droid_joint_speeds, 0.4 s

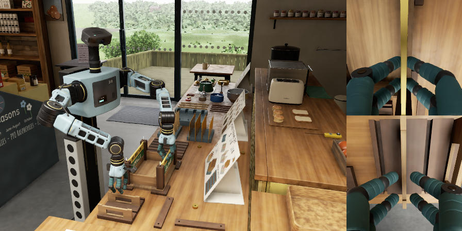R joints 96 61 -124 96 -90 61 -70, 464 -338 874, 0 0 -100, 25 -97 0, 15, tips 19 -16 131, 19 16 131, -19 16 131, -19 -16 131. L joints 84 -3 -101 50 -87 78 68, 537 -30 919, -2 -1 -100, 97 25 -3, 1, tips 19 8 130, 19 -9 131, -19 -9 131, -19 8 131. Torso joints 753. Base. Camera 1259 -1248 1676, -46 82 -35, 87 49 0

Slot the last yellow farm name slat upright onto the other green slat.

[0.00, 0.00, 0.00, 0.00, 0.00, 0.00, 0.00, 0.86, 0.000, 0.000, 0.000, 0.000, 0.000, 0.000, 0.000, 0.000, 0.000, 0.000, 0.000, 0.000, -0.01, -0.01, 0.00, -0.02, 0.00, -0.01, -0.01, 1.00, 0.000, 0.000, 0.000, 0.000, 0.000, 0.000, 0.000, 0.000, 0.000, 0.000, 0.000, 0.000, 0.000, 0.000, 0.000, 0.000]
